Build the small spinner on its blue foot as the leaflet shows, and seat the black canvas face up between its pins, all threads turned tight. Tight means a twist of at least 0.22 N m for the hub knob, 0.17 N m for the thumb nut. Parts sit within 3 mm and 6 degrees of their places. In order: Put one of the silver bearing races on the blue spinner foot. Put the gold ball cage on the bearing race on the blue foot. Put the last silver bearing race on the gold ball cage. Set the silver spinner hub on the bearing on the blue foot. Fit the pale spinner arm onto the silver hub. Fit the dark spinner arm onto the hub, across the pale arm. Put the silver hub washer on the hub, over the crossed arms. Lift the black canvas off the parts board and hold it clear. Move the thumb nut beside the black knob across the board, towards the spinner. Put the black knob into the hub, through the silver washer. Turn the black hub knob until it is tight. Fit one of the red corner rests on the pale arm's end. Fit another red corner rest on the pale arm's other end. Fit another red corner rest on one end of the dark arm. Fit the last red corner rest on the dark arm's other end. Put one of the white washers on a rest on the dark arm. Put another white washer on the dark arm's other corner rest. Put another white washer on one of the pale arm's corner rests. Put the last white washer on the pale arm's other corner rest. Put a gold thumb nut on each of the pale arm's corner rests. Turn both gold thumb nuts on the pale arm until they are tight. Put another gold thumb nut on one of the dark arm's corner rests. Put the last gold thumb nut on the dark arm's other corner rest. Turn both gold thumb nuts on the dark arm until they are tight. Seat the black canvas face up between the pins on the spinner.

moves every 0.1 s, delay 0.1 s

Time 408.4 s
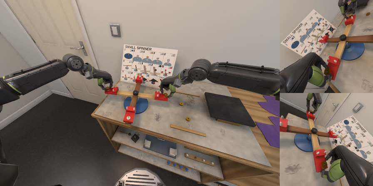C543 R537595347500600499432500573020t514522624i515571625m506543574r490540566l479539559e613540282 L449594361500600500422500437009t516470624i515437625m506456565r490459558l479460552e384551287 E503544

R500499499501457500500e491541515 L501499499500541500500m500499499r500498499
R501500498500456500500e483535520 L500500498500542500500m500499500
R500499498500456500500 L501498498501543500500t500492498i501508498
R500498499501464500500 L501498498501535500500t500490497i501510497
R500500499501481500500 L501500498500518501500t500488497i502511496
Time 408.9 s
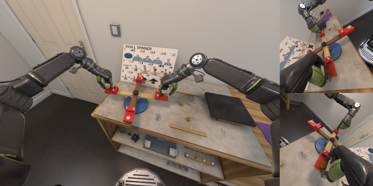C544 R537595347500600499400500504020t514522624i515571625m506543574r490540566l479539559e606554290 L449593360501600500400501508010t516471624i515437625m506455563r490457557l478459551e396556298 E503544

R500499498 Lt500486496i502512496m500500499
Lt500485496i502513496
Lt500489497i501508497r499499499l500499499
Lt500488497i502510497
Lt499489497i501508497
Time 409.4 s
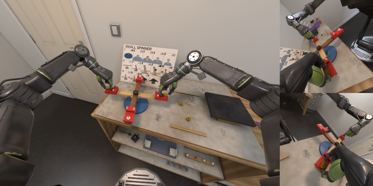C544 R537595347500600500401500487020t514522624i515571625m506543574r490540566l479539559e603555293 L449593360500600500403500524010t516471624i515438625m507455562r490457556l478459551e399556301 E503544

R501500500 Lt500488497i502510497
Lt500486496i502511496
Lt500485496i502513496
hold
hold
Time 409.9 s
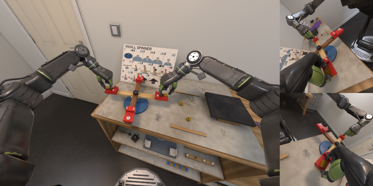C544 R537595347500600500401500487020t514522624i515571625m506543574r490540566l479539559e603555293 L449593360500600500403500523009t515471624i516438625m507455562r489456556l478458551e400556301 E503544

R502499497500504500500t501504500i500496500 Lt500491498i501507498
R502500495500506500500 L501498499500498500500t500499500i500501500
R502500496500505500500i500496500 L501498499500492500500t500502500i500498500
R501500497500504500500t500503500i500496500 L500498499500484500500t500504500i500496500
R500499499500508500500i500496500 L499499500500473500500t500504500i500495500
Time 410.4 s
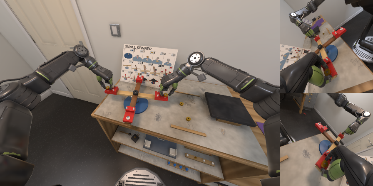C544 R538596346500600500400500494014t515526624i515567625m506543574r490540566l479539559e605555291 L449593360500600500401500515013t515474624i515437625m507455562r489456556l478458551e398556300 E503544

R500499499500515500500i500498500 L499499500501463500500e475497480
R501499499500526500500t500503501i500501500 L499499499501457500500i500497500m500501503r500502502l501501502
R501499498500535500500 L500498499500455500500i500498500m500501506r500501503l500501503
R501498498500539500500t500504500e515489485 L501498499500456499500i500498500m500500507r500502507l501502506
R501499499500540500500t500505500 L501498499501459499500m500500506r500500504l500501503
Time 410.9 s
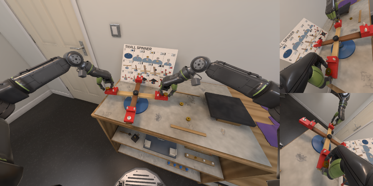C544 R538596346501600500408501538011t515530625i515568626m506543574r490540566l479539559e611554286 L448593361499600500416500445018t515477624i515431625m507456567r490458558l478459553e386555289 E503544

R501499500500540501500t500505500 L501499499500461500500i500499500m500500502r500501502
R501500500500541501500t500504500 L501500499500462500500m500500502r500500502l500500502
R502499500500541500500t500505500 L501499500500462500500m500500502
R501499499500543500500t500505500 L501498500500460500500
R502499499500546500500t500504498i500493498r500500499 L501499499500456500500m500500502r500500502l501500501
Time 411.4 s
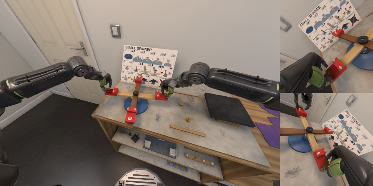C543 R538597346500600499459501591006t516536625i515570626m506543574r490540566l479539559e614550283 L448595361500600500474500403020t515478625i515430625m507456572r490459563l478460557e384552287 E503544

R502499499500550500500t500509496i501486496m500500497r500500497l500500498e474491523 L501499499500452500500
R503499500500553500500t500513494i502480494l501500497 L501498500500450500500r500501501l501500501
R504498499500555499500t499514495i502483496m500500497r500500497 L501498499500449501500r500501501l500501501e534495529
R504498499500556499500t498515494m500500497r500500497l501501498e457490528 L502497499500447501500m500500501
R504500498499554499500t498516495i501486497m500500497r500500497l500500498e455478522 L502499498499449501500e540485526
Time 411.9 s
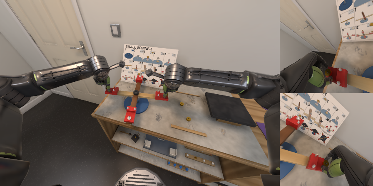C544 R537596346499600500551500586005t518534624i516566625m506543571r490540563l479539556e600545295 L449593361501600502561501421020t515477624i515430625m507456573r490459565l478461559e396550298 E503544

R504499498499550499500i501487496m500500497r500500497l500500498e456469515 L502499498499453500500l501500501e539475520
R504498498500541499500t498517494i500489496m500500497r500500497l500500498e463471509 L501497498500461501500e533475513
R504498497500524500500e479484504 L501497498500478501500
Ri501491497m500500497r500501497l500501498
L502499498
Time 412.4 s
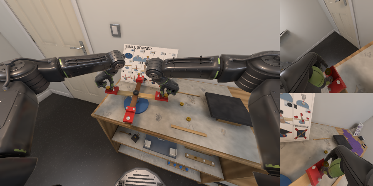C544 R537595346499600501594500535007t516532625i515564624m506544566r490540559l479540553e581533302 L449593361500600501596500473019t515477624i515430625m507456574r490460566l479461560e413540307 E503544

hold
Rt499519494m500501498r499501499l500501499
hold
hold
Rm500501499r500502499 L502498499
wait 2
R501499499500500500500
hold
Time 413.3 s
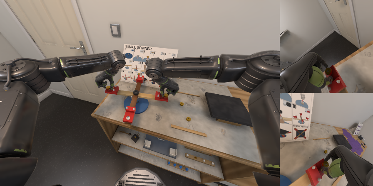C544 R537595346499600501594500535008t516532625i516564624m506545562r490543556l478542551e580533302 L449593360500600501596500473019t515477624i515430625m507456574r490460566l479461560e414540307 E503544

hold
hold
hold
R501499499500500500500
hold
Rt500519493
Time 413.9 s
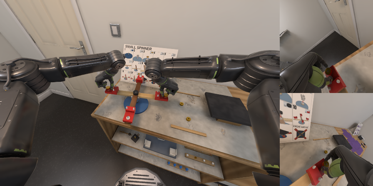C544 R537595346500600502594499534007t516533625i516565625m506545562r490543556l478542551e579533302 L449593361500600501596500473019t515477624i515430625m507456574r490460566l479461560e413540307 E503544

hold
R503499498t500511497i500494499 Lt500495500i500503500
R505499498498499500500t500501500i500499500e503497498 L503499500500502500500
R506499498498496500500t500498500i500501500e502491496 L503499501500503500500t500495500i500504500e502495500
R504499497498489500500t499497500i500504500e504489495 L503498500500502500500t500495500i500504500
R502499497499479501500t498493499i500507500m500499502r500499501l500499501e514492492 L502497499500504500500t500495500
R501499497499467501500t498493499i500504500m500499505r500500503l500499504 L501499498500511500500t500496500i500499500
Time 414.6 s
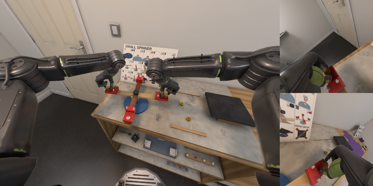C544 R538595346500600501591499542013t517528625i516567625m506545562r490543556l478542551e580530301 L449593361500600501596500470012t515471625i515433625m507456574r490460566l479461560e414539307 E503544

R500500497499455501500t497494498i499501500m500499506r500499505l500499503 L501499498500521500500t500495500
R499499498500448501500t499498499m500500506r500497505l501498504 L501498499500533500500t500496499i500506499l500500499
R500499499500445500500m500500506r500498505l501498503 L500499499500544500500t500492497i501514497m500500497r500500498l500500498
R500499499500444500500t500501501m500500502r500499504l501499503 L500499499500551500500t501487495i503519495r500500497l501500497e460502474
R499499499500446500500t500501501m500500502 L500499499500553500500m500500497
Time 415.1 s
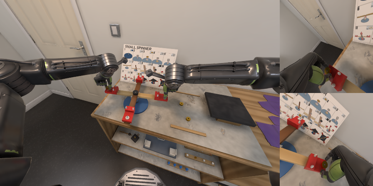C544 R537595346500600500531500595021t515521624i515571625m506544570r490540562l479539556e599531292 L449593361500600500570500429008t515468624i515433625m507456573r490460565l479461559e402539301 E503544

R500498499500453501500m500500502r500500502l500500502 L501499499500548500500t501485495m500500497r500500497l501499497
R500499500500458501500r500500502e518510485 L501499499500543499500i502516495m500500497r500500497e475507478
R501499500500461501500m500500502 L501499499500541499500m500500497l500500498
R501499500500462501500 L501499499501540499500m500500497r500499497l500500498
R500499500500463501500 L501499499501538500500
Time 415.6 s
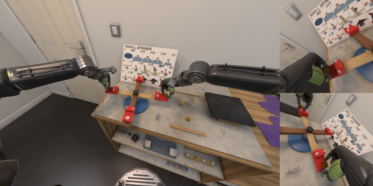C543 R537595346501600499447501585020t515522625i515571625m506544573r490540566l478539559e612537282 L449593362500600500490500401007t514468624i515434625m507456568r490460561l479460555e387542289 E503544

R500499500501463501500e499526507 L501498499500538500500m500500497r500499497l500499498
R501499500501461500500e495537512 L501499499500540500500
R501500499500460500500e488539517 L501499499500540500500
R501500499500460500500 L502498499500543500500t503485495m500499498r500499499l500499499e511519515
R501500499500460500500e489509512 L502498499500547500500e519533523
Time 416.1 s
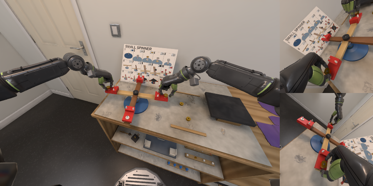C543 R537595346500600500404500529020t515522625i515571625m506544574r490540566l478539559e611552286 L449593362500600500426500433008t514468624i515435625m507456564r490459557l478459552e384547287 E503544

R500498499500462500500 L502500498500551500500
R500498499500476500500 L502500497500551500500i502514496r500499499
L503499497500545500500
L503498497500528500500
L503498497500511501500
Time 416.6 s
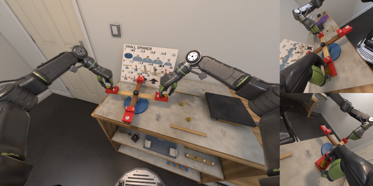C544 R537595346500600499402500479020t515522625i515571625m506544574r490540566l478539559e602555293 L449593361501600501401501515009t515470624i515436625m507455563r490457556l478458551e399556300 E503544

hold
hold
hold
hold
L501499499500500500500
hold
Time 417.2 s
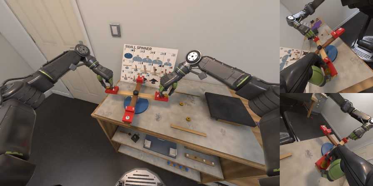C544 R537595346500600500402500479020t515522625i515571625m506544574r490540566l478539559e602555294 L449593361501600501403500524009t516470624i515437625m507455563r490457556l478458551e401556302 E503544

hold
hold
R501499498500498500500t500506500i500496501 L502499498t500489497i501507498
R502499497500497500500 L503499497500498501500t500498500i500501500
Rt500506500i500495500 L502499498500492501500t500502500i500498500
R502499498500501500500t500505500i500493500 L501499498500484501500t500503500i500496500
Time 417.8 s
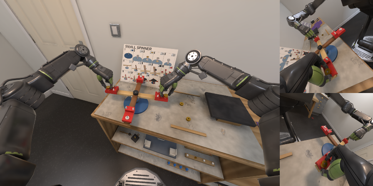C544 R537595345500600499403500477014t515527625i515568626m506544574r490540566l478539559e602555294 L449593361501600501403501523011t515471625i515437625m507455563r490457556l478458551e401557302 E503544

R501499498500508500500t500505500i500493500 L500499499500473501500t500505499i500494500m500500502r500501501l500501501
R501499499501516500500t500506499i500498499 L500499499500463501500m500501506r500502504l500502504
R501500499501527500500t501506498i501492497r500500499 L499499499500457500500t500503500m500502507l500501503e473495476
R501500499500537500500t502511497i502487496m500500497r500500497l501501498 L500499499500454500500t500501500i500498500m499501507r500501507l501502504
R501499499500542500500t503509497i502488497e521485479 L501498499500456500500m499500505l501502503
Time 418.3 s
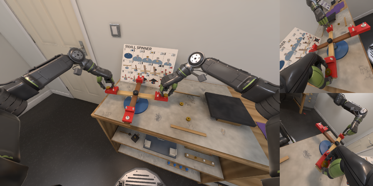C544 R538596345500600500400500500009t514531625i515565626m506544574r490540566l478539559e607554290 L449594362500600500405500468019t515477624i515431625m507457568r490459559l478460554e389556292 E503544

R502499499500542500500t503511497i502487497m500500497r500500497l501501497 L501499499500460499500r500500504l501501503
R502499499500541501500t503512496i502486496m500500497r500500497 L500499499500462499500m500500502r500500502
R501499499500540500500t502513496i502484495m500500497r500500497l500500498 L501498499500464500500m500500502l500500501
R501499499500541500500t502515495i503483494m500500497r500500497l500500498e499480498 L501499499500464500500r500500501l500500501
R501499499500541500500t502514496i503484495m500500497r500500497l500500498 L501499499500463500500
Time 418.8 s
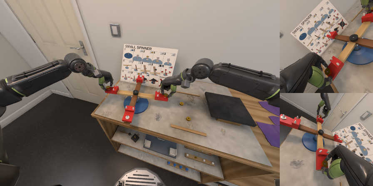C543 R538595346500600500428500570008t515531624i515564626m507544569r490541561l479540556e614547282 L449593362500600500453500412020t515477624i515429625m506457573r490460565l479462558e384552287 E503544

R501499499500542500500t502515496i503483495m500500497l500501498 L501499499500462500500l500499501
R501499499500545500500t502513496i501486495m500500497r500501497l500501498 L501499499500461500500
R501499499500548500500t501509497i500490497m500500497l500501498e475489522 L500498500500457500500
R501499499500554500500t501507498i500493498m500501498 L501499500500452500500
R501499499500558500500r499502499l500501499e457491531 L501499499500449500500
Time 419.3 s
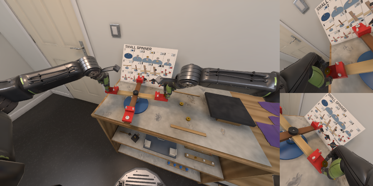C543 R538596345500600499502501600008t515530624i515563625m507544565r490541557l478541552e607540288 L449593362501600500524500403020t515477624i515429625m506457574r490460566l478461559e391551294 E503544

R501500499500559500500r499501500 L501499499500448501500e540496528
R500499499500556499500e451483523 L501499498499449501500e541483524
R500500498500551499500e451469514 L501499498499454500500e539473518
R501498498500537499500t503510498i501491498e463471506 L501497498500467500500e528478511
R501497498500518500500t503509498i501493498 L501497498500484500500
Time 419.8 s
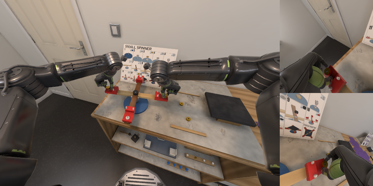C544 R537596345500600500587500549009t514530624i515563625m507545563r490542557l478542551e582531300 L449594361500600501592500461020t515477624i515429625m506457574r490460566l478461559e410544306 E503544

Rm500500501l501500501
Rt502509498
hold
hold
L500499500
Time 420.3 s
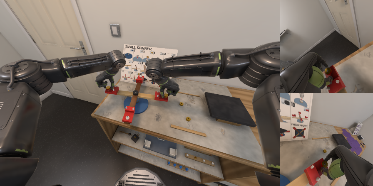C544 R537596345500600500594501534010t515529624i516563625m507545564r490542557l478542552e578528301 L449593361500600501597500474020t515477624i515429625m506457574r490460566l478461559e414542308 E503544

L499499500
hold
hold
hold
Rt501505499i500497499 L501500499t500496500i500504500e502496500
R501499499500498500500t499500500i500499500 L501500498500501500500e502495500
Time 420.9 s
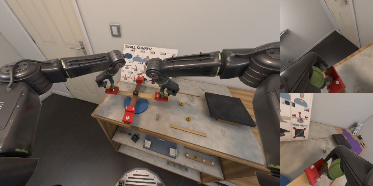C544 R537596345499600500594501534010t515529624i516563625m507545564r490542557l478542552e578528301 L449594362501600501597500474020t515477624i515429625m506457574r490460566l478461559e413542308 E503544

R501499500500491500500t500498500i500502500 L501499498t500496500e501494499
R500498500501483500500t500496500i500504500 L501499499501502500500t500497500i500504500e501493499
R500498500501470500500t500494500i500507500m500500502r500500502l500499502 L501498499501508500500t500497500e498490497
R500498500500459500500m500499505l500498504e529496486 L500499498500515500500t500497500i500504500e493488494
R500498499500451500500t500497500m500500506r500498506l500500503 L500499499500526500500t500497500i500499500
